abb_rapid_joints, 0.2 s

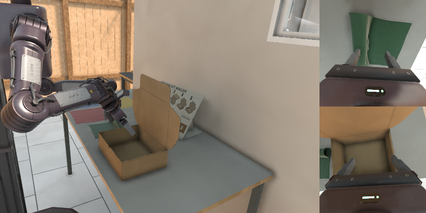R joints -17 52 -16 129 -32 -59 80, 416 -227 1005, 56 0 -83, 0 -100 0, 110. L joints 3 0 -4 88 -11 -91 -74, 465 178 882, 0 0 -100, -100 0 0, 75. Torso joints 904. Base. Camera 73 -1120 1461, 46 82 -34, 88 -47 6
T_ROB_R: MoveAbsJ [-16.7,52.1,-15.6,129.4,-31.6,-59.1,80.0], vmax, fine, tool0;
T_ROB_R: g_MoveTo 110.0;
T_ROB_L: MoveAbsJ [2.8,-0.4,-4.3,88.1,-11.5,-90.5,-74.1], vmax, fine, tool0;
T_ROB_L: g_MoveTo 74.8;
Set_torso [904.4];
Set_base [0.0,0.0,0.0];

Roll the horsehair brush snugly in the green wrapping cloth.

T_ROB_L: MoveAbsJ [3.0,-0.5,-4.3,88.0,-11.5,-90.7,-74.1], vmax, fine, tool0;
